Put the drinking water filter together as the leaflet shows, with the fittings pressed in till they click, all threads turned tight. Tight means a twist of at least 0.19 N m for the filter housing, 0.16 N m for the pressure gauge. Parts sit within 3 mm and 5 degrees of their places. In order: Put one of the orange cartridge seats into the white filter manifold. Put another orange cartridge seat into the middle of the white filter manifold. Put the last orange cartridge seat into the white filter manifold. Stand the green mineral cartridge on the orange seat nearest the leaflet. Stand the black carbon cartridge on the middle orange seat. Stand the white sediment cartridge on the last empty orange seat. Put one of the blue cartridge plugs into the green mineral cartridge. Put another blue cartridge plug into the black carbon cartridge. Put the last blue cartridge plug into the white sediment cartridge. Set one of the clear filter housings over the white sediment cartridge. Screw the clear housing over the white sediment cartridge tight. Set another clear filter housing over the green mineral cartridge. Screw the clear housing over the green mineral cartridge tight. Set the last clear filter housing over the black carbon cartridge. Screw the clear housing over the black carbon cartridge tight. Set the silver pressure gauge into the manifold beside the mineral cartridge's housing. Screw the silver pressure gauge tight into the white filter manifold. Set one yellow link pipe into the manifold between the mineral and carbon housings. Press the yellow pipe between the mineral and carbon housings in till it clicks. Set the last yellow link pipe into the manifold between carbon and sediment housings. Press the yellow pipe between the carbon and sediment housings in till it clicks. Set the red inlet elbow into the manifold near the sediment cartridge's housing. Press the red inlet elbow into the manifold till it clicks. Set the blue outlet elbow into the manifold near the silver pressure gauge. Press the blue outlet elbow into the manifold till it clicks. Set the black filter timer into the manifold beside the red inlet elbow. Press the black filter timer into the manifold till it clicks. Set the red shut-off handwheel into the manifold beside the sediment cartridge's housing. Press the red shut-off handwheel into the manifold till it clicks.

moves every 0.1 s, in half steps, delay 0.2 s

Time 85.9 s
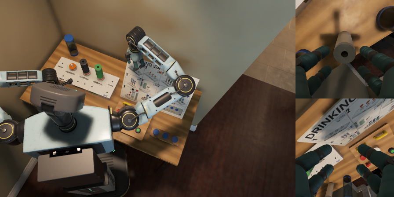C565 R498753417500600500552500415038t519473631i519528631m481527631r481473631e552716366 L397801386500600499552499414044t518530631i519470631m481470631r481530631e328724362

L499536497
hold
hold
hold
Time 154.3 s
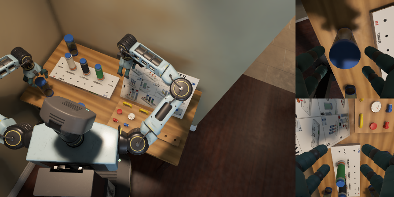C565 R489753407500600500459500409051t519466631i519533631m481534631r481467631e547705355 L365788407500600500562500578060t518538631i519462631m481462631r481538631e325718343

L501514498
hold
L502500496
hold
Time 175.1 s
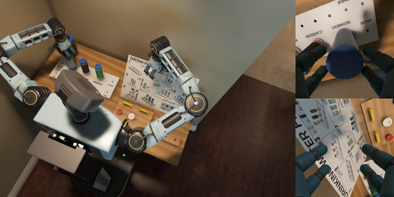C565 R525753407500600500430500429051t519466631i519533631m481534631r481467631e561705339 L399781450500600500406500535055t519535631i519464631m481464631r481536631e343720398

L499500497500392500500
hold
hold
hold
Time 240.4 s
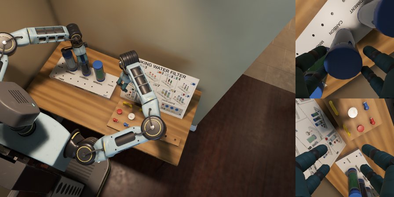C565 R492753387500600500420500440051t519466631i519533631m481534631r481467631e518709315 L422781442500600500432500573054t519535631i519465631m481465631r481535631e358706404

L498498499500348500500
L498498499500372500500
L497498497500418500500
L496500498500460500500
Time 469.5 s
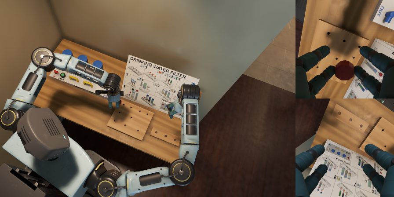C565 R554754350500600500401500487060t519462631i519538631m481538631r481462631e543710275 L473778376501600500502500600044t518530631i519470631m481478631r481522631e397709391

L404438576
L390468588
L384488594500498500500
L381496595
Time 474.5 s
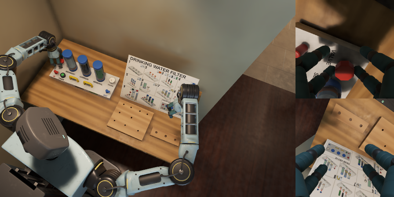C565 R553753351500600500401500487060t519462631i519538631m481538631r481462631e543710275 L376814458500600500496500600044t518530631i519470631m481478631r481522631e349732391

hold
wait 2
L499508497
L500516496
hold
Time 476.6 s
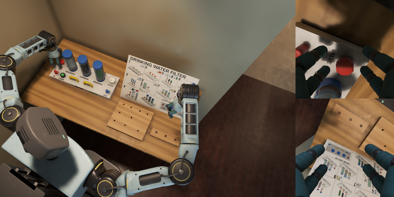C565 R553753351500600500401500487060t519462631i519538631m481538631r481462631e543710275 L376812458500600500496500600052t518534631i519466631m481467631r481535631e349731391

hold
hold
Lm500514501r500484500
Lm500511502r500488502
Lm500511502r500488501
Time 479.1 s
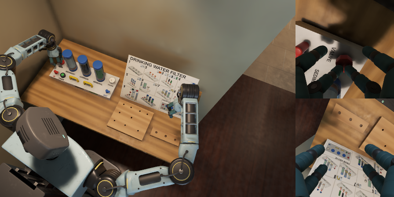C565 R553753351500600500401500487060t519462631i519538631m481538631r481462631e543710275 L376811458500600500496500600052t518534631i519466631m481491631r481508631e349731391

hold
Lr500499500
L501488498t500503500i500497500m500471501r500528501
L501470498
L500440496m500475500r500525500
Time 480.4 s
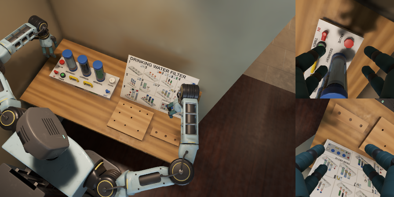C565 R553753351500600500401500487060t519462631i519538631m481538631r481462631e543710275 L376777453500600501496499600058t518537631i519463631m481463631r481537632e339721385

L500460474
L500502485
L501518494
hold
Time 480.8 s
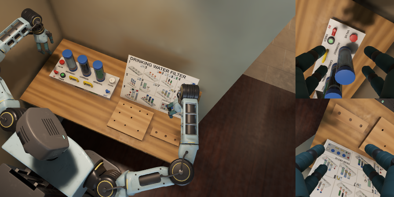C565 R553753351500600500401500487060t519462631i519538631m481538631r481462631e543710275 L376766448500600500496500600058t518537631i519463631m481463631r481537632e336720383

hold
hold
hold
hold
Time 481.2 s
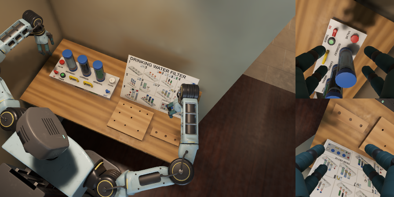C565 R553753351500600500401500487060t519462631i519538631m481538631r481462631e543710275 L376768448500600500496500600058t518537631i519463631m481463631r481537632e336720383

hold
hold
L499498497
hold
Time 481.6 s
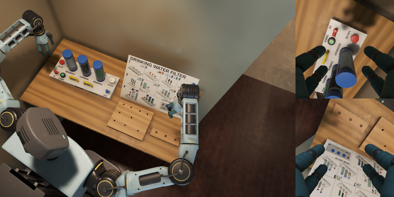C565 R553753351500600500401500487060t519462631i519538631m481538631r481462631e543710275 L376768448500600500496500600058t518537631i519463631m481463631r481537632e336720383

hold
hold
hold
hold
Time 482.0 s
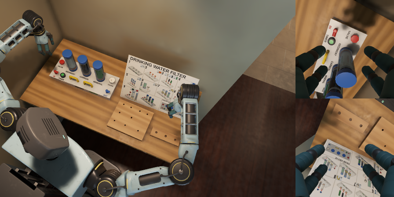C565 R553753351500600500401500487060t519462631i519538631m481538631r481462631e543710275 L376768448500600500496500600058t518537631i519463631m481463631r481537632e336720383

done
